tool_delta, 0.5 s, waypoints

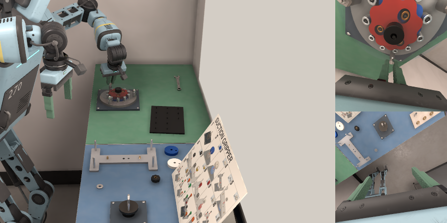R -289 657 1167, 0 100 0, -23 0 -97, 110. L -236 977 1979, -20 89 41, -90 0 -44, 12. Base. Camera 1047, 2 50 87, 100 -4 0

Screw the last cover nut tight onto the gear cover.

R500500500 L502500503500501500512 B500500500
